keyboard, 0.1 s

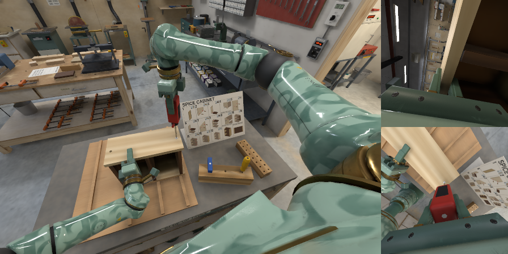R -63 328 433, 1 100 0, 20 0 98, 42. L -251 512 356, -34 0 94, -1 100 -1, 16. Base. Head -30 45. Camera 1628, 0 71 71, 100 0 0

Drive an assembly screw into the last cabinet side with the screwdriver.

R> x40 L> x15
